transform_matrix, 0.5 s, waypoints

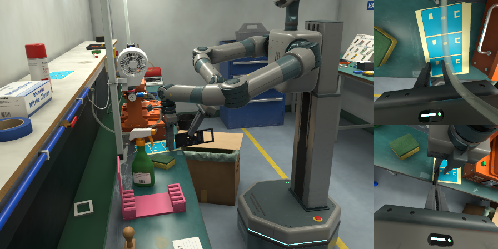R 597 203 76, 50 -5 -86, 12 -98 13, 5. L 696 193 13, 1 -1 -100, 20 -98 1, 34. Base. Camera 780 1654 632, -11 -94 -33, -99 13 -3
right matrix: 0.857 0.120 0.501 0.597 0.169 -0.984 -0.053 0.203 0.487 0.130 -0.864 0.076; gripper: 0.005
left matrix: 0.980 0.196 0.007 0.696 0.196 -0.980 -0.011 0.193 0.004 0.012 -1.000 0.013; gripper: 0.034
base: 0.000 0.000 0.000

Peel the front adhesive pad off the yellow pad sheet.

right matrix: 0.858 0.120 0.499 0.597 0.169 -0.984 -0.053 0.203 0.485 0.130 -0.865 0.076; gripper: 0.000
left matrix: 0.980 0.198 0.002 0.696 0.198 -0.980 -0.015 0.194 -0.001 0.016 -1.000 0.006
